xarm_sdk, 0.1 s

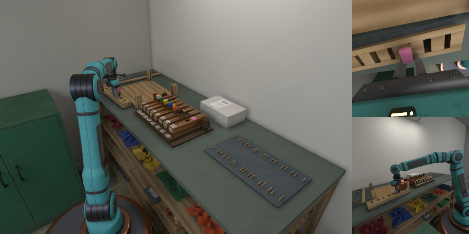R 391 626 919, 1 0 -100, 12 -99 1, 22. Base. Camera -12 -847 1610, 45 73 -51, 85 -53 -1
arm.set_servo_cartesian([391.4, 625.8, 919.3, 179.7, -0.6, 7.0])
arm.set_gripper_position(173)
base.move(0.0, 0.0, 0.0)

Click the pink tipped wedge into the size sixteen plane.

arm.set_servo_cartesian([392.1, 625.6, 909.8, 179.7, -0.7, 7.0])
base.move(0.2, 0.2, 0.0)
